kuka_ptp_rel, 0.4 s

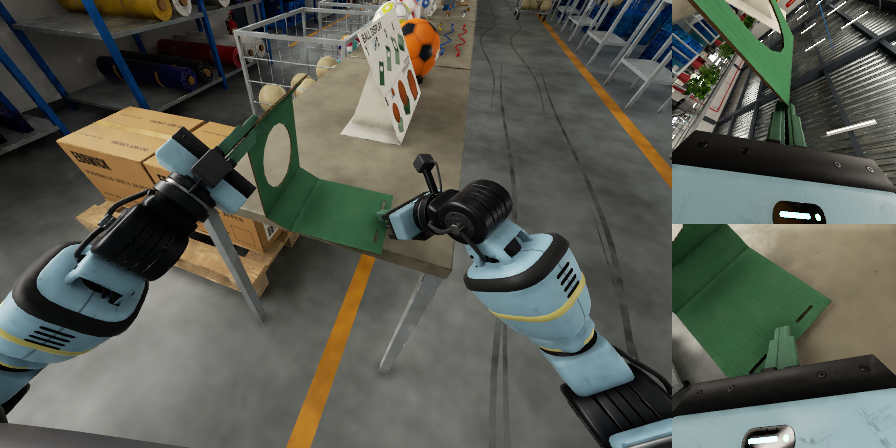R joints 73 20 -37 106 -142 74 7, 612 -52 819, 57 50 -66, 66 -75 1, 0. L joints 61 44 -30 132 -11 -30 12, 566 165 1025, 85 -43 29, 11 69 71, 2. Torso joints 305. Base. Camera 223 8 1205, 67 7 -73, 11 -99 0

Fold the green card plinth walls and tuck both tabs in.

L: PTP_REL {A1 15.71, A2 7.46, A3 -15.90, A4 1.05, A5 7.49, A6 -5.13, A7 -17.40}
L: GRIP(0.0)
